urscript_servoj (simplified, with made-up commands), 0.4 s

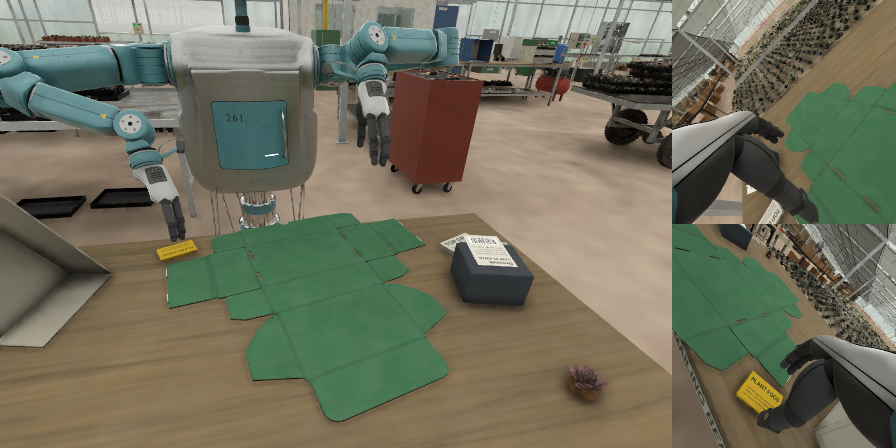R joints 98 62 -117 137 32 -56 73, 402 -191 887, 0 0 -100, 93 38 0, 69, tips 15 5 124, 21 89 125, 4 89 125. L joints 120 63 -100 131 69 -77 71, 460 237 1063, 0 0 -100, -100 0 0, 96, tips 15 12 123, 21 -106 124, 4 -106 125. Torso joints 293. Base. Camera 1139 -2 1287, -84 22 -49, 23 97 3
right: servoj([1.7038, 1.0883, -2.0383, 2.3989, 0.5618, -0.9725, 1.2751])
right: rq_move(72)
right: set_thumb([0.015, 0.005, 0.124])
right: set_index([0.021, 0.089, 0.125])
right: set_middle([0.004, 0.089, 0.125])
left: servoj([2.0943, 1.1016, -1.7477, 2.2837, 1.2070, -1.3455, 1.2349])
left: rq_move(0)
left: set_thumb([0.015, 0.012, 0.123])
left: set_index([0.021, -0.106, 0.124])
left: set_middle([0.004, -0.106, 0.125])
set_torso([0.293])
set_base([0.000, 0.000, 0.0000])

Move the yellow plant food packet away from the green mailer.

right: servoj([1.5964, 1.0658, -2.0493, 2.3421, 0.4384, -0.9325, 1.3118])
right: rq_move(71)
right: set_index([0.021, 0.088, 0.125])
set_base([0.000, 0.000, 0.0001])
